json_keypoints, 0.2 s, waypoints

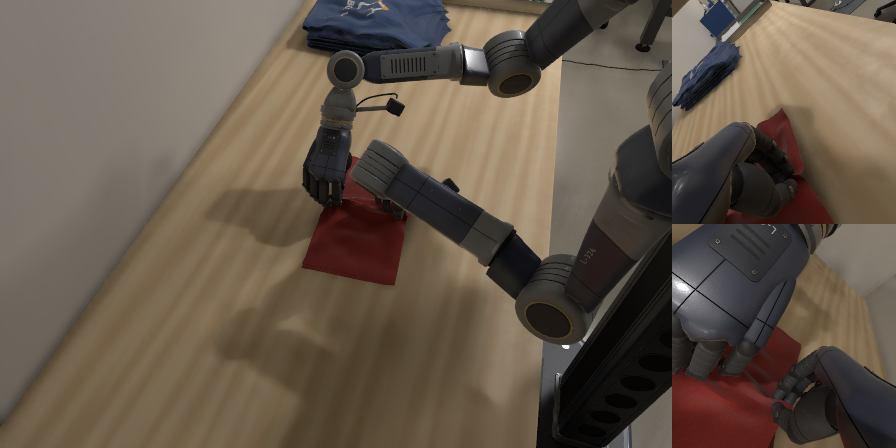R 515 3 39, -1 -1 -100, 0 100 -1, 1, tips 16 41 122, 21 56 125, 4 57 124, -13 54 122, -28 56 109. L 391 6 39, 0 1 -100, 1 100 1, 0, tips 16 -40 123, 20 -59 124, 5 -51 125, -12 -51 121, -27 -53 109. Base. Camera 280 662 778, 22 -61 -76, -95 -31 -3
{"right": {"points": [515.9, 3.3, 158.9, 514.9, -7.8, 39.0, 515.0, 12.8, 38.8], "thumb": [16.3, 40.8, 121.8], "index": [21.0, 55.6, 124.5], "middle": [3.9, 57.1, 124.0], "ring": [-12.6, 54.1, 121.5], "little": [-27.9, 56.2, 109.2]}, "left": {"points": [391.3, 4.7, 159.3, 391.2, 15.5, 39.4, 391.0, -4.5, 39.3], "thumb": [16.1, -40.3, 123.1], "index": [20.3, -58.8, 124.2], "middle": [4.5, -51.0, 125.3], "ring": [-12.0, -51.3, 121.2], "little": [-27.2, -52.8, 109.2]}, "base": [0.0, 0.0, 0.000]}

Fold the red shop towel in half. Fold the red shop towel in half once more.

{"right": {"points": [517.1, 3.3, 173.9, 516.0, -7.4, 53.9, 516.1, 12.6, 53.8], "thumb": [16.3, 43.5, 120.9], "index": [21.0, 52.6, 123.5], "middle": [3.9, 57.6, 124.0], "ring": [-12.6, 53.9, 121.5], "little": [-27.9, 55.3, 109.2]}, "left": {"points": [391.7, 4.3, 173.3, 391.4, 15.2, 53.4, 391.3, -4.8, 53.2], "thumb": [16.4, -47.0, 120.5], "index": [20.3, -56.7, 123.6], "middle": [4.7, -47.7, 123.8], "ring": [-12.0, -51.4, 121.2], "little": [-27.1, -52.2, 109.2]}}
